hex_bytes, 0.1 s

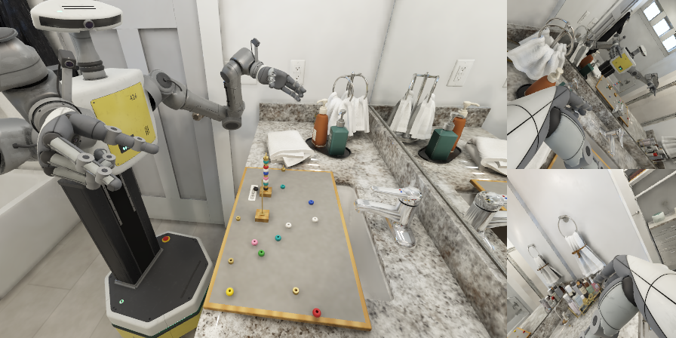R -171 168 281, 92 38 -7, -4 -10 -99, 72, tips 9 -10 133, 16 109 135, 7 47 82, -10 43 72. L 112 221 837, 26 19 -95, -88 -35 -32, 104, tips 9 10 133, 25 -112 135, 7 -113 135, -11 -113 131. Base. Camera 512, -1 55 83, 100 2 0

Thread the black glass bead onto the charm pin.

7F07F481780080080060F80082680080C7D17FF800800800800800800800800800800800800000800800800800800800800800800800800800800800800
